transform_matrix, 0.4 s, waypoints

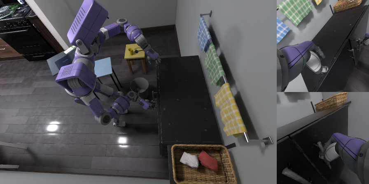R 501 -132 695, 69 33 -64, 44 -90 1, 0, tips 16 39 123, 21 48 125, 5 53 125, -13 51 122. L 518 130 921, 0 0 -100, -88 48 0, 32, tips 15 -23 124, 21 -70 125, 4 -70 125, -13 -71 122. Base. Camera 541 -646 1750, -15 52 -84, 99 4 -15
right matrix: 0.578 0.437 0.689 0.501 0.286 -0.899 0.331 -0.132 0.764 0.007 -0.645 0.695; gripper: 0.000; thumb: 0.016 0.039 0.123; index: 0.021 0.048 0.125; middle: 0.005 0.053 0.125; ring: -0.013 0.051 0.122
left matrix: -0.484 -0.875 -0.003 0.518 -0.875 0.484 -0.001 0.130 0.002 0.002 -1.000 0.921; gripper: 0.032; thumb: 0.015 -0.023 0.124; index: 0.021 -0.070 0.125; middle: 0.004 -0.070 0.125; ring: -0.013 -0.071 0.122
base: 0.000 0.000 0.000

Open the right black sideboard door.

right matrix: 0.578 0.445 0.684 0.474 0.285 -0.895 0.342 -0.136 0.765 -0.002 -0.644 0.696; thumb: 0.020 0.076 0.102; index: 0.018 0.026 0.113; middle: 0.005 0.043 0.119; ring: -0.011 0.043 0.118
left matrix: -0.484 -0.875 -0.002 0.518 -0.875 0.484 -0.001 0.130 0.002 0.001 -1.000 0.921; ring: -0.012 -0.071 0.121
